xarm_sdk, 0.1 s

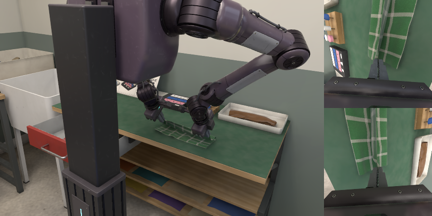R 407 -117 874, 59 2 -81, 80 3 59, 2. L 406 124 873, 59 2 -80, -80 -4 -59, 2. Base. Camera -526 -546 1404, 75 54 -38, 59 -81 2
right.set_servo_cartesian([407.4, -117.4, 873.8, 143.6, 0.0, 92.1])
right.set_gripper_position(14)
left.set_servo_cartesian([406.0, 124.4, 872.9, -143.6, -0.1, -87.5])
left.set_gripper_position(14)
base.move(0.0, 0.0, 0.0)

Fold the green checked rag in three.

right.set_servo_cartesian([396.7, -118.4, 862.4, 141.8, -0.3, 92.1])
right.set_gripper_position(23)
left.set_servo_cartesian([396.4, 124.4, 861.5, -141.6, -0.3, -87.5])
left.set_gripper_position(21)
base.move(0.0, 0.2, 0.0)
